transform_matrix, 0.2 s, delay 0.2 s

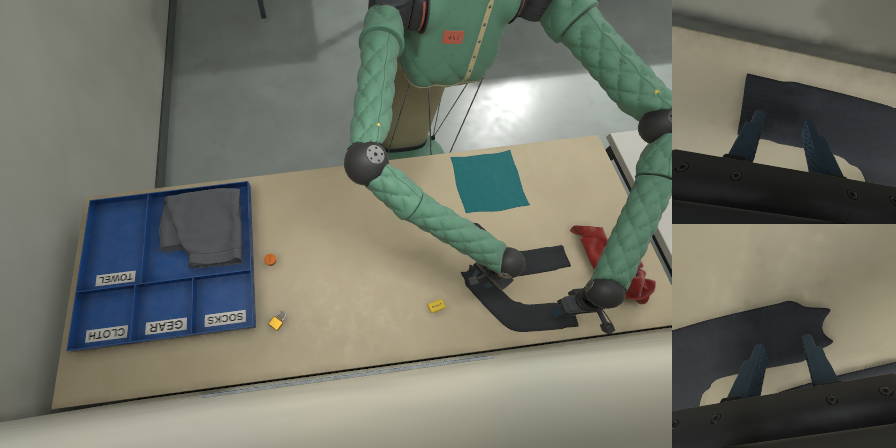R 874 -21 41, 0 0 -100, -87 -50 0, 41. L 1019 214 41, 13 0 -99, -4 -100 0, 44. Base. Camera 1086 -522 1237, -37 3 -93, 13 99 -2
right matrix: 0.498 -0.867 -0.002 0.874 -0.867 -0.498 0.002 -0.021 -0.003 0.000 -1.000 0.041; gripper: 0.041
left matrix: 0.990 -0.042 0.134 1.019 -0.041 -0.999 -0.004 0.214 0.134 -0.002 -0.991 0.041; gripper: 0.044
base: 0.000 0.000 0.000

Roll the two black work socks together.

right matrix: 0.495 -0.869 -0.002 0.874 -0.869 -0.495 0.002 -0.020 -0.003 0.001 -1.000 0.034
left matrix: 0.990 -0.041 0.134 1.020 -0.041 -0.999 -0.003 0.214 0.134 -0.002 -0.991 0.035
